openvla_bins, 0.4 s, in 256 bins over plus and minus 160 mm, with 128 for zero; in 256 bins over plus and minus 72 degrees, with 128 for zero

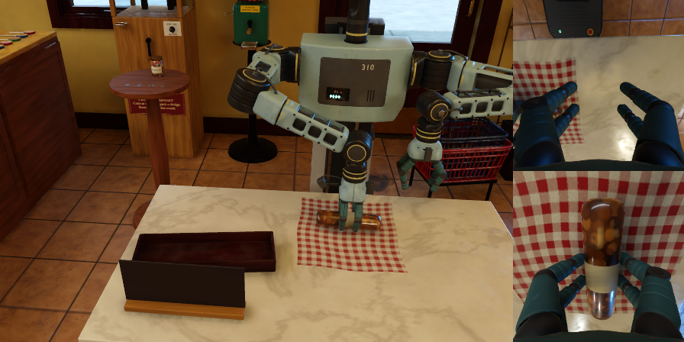R 245 133 1234, -1 87 50, 13 -49 86, 40, tips 18 -24 131, 19 33 132, -19 32 132, -19 -25 131. L 441 32 1258, 0 87 50, 99 6 -12, 57, tips 19 37 131, 19 -37 131, -19 -37 131, -19 37 131. Base. Camera 1606, 0 -87 -50

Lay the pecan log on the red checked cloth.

128 129 128 128 128 128 59 128 128 128 128 128 128 128 128 128 128 128 128 128 128 128 128 128 128 132 128 128 128 128 128 128 128 128 128 128 128 128 128 128 128
